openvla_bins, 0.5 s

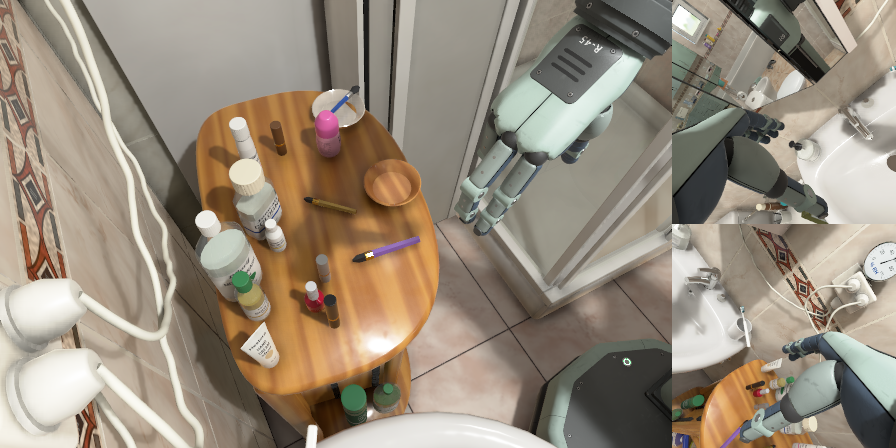R 145 -30 362, 6 50 86, -82 52 -24, 81, tips 13 -11 103, 20 89 104, 5 90 105, -8 33 56. L 226 326 149, 7 50 86, 82 -52 24, 81, tips 13 10 103, 18 -89 104, 3 -89 105, -11 -90 102. Camera 640, -6 -50 -86

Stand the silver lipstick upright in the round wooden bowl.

98 138 171 130 145 156 166 128 142 129 128 116 128 128 114 128 128 128 128 128 128 128 128 128 128 255 128 128 128 128 128 128 128 128 128 128 128 128
